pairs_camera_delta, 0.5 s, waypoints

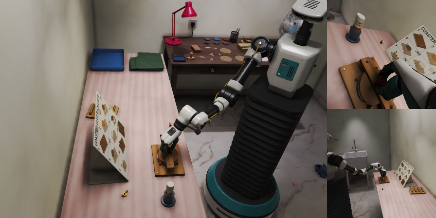R 26 214 1382, -10 77 64, -80 32 -51, 16, tips 15 30 124, 24 62 125, 5 59 125, -10 42 56, -22 42 51. Base. Camera 1079, 8 -79 -61

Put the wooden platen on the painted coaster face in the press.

position x=+0 y=+2 z=+1 rotation rx=-0.1 ry=-0.1 rz=-0.2 grip=+11 thumb thumb_x=+0 thumb_y=-8 thumb_z=+0 index index_x=+0 index_y=+8 index_z=+0 middle middle_x=+0 middle_y=+10 middle_z=+0 ring ring_x=+0 ring_y=+0 ring_z=+1 little little_x=+0 little_y=+0 little_z=+0 | base forward=+0 left=+0 turn_left=+0.0
